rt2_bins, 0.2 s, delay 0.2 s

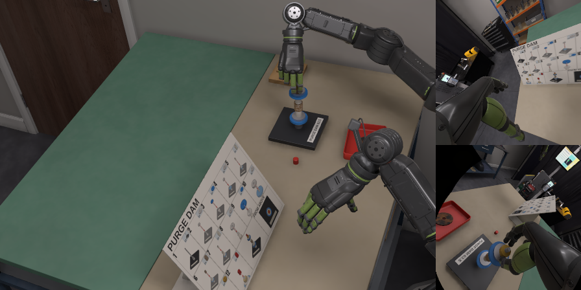R 398 -559 200, 1 1 -100, 35 94 1, 31, tips 15 24 124, 24 70 125, 6 69 125, -10 40 66, -21 39 60. L 526 75 364, 0 0 -100, -100 0 0, 96, tips 15 12 123, 21 -106 124, 4 -106 125, -13 -107 122, -28 -104 102. Base. Camera 838 887 1459, -8 -71 -70, -97 21 -10

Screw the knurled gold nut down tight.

0 128 128 127 128 128 127 194 128 131 128 127 125 128 128 124 128 128 128 128 128 128 128 128 128 128 128 128 128 0 128 128 128 128 128 128 128 128 128 128 128 128 128 128 128 128 128 128
